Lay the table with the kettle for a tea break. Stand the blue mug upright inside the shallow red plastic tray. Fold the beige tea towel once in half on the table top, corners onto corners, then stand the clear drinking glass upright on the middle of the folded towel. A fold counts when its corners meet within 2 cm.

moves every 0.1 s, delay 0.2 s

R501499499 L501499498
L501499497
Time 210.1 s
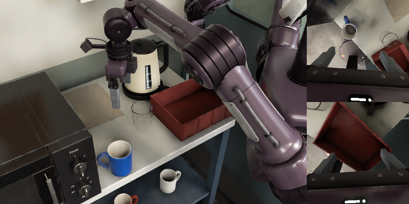C540 R536665504500600500519500598110e611580512 L478646434500600500519500598110e528577374

L501498492
L500496483
L500494473499499500500
L502493464498499501500e504489476
L504493457e506487468
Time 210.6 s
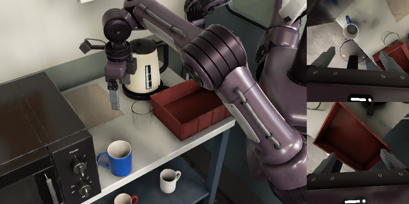C540 R536665504500600500519500598110e611579512 L478645431500600500519500598110e528576370

L508492452499501500500e507488462
L512494448499501499500e509489459
L516497447499501499500e511492456
L520500449499502499500e512495454
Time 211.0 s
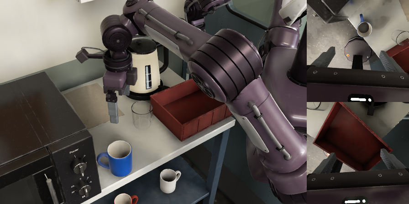C540 R536665504500600500519500598110e611580512 L480642410499600498519502598110e531569349

L524502453500504499500e514499454
L526504458501504499500e515502455
L527507463501504500500e515505459
L526508469501505500500
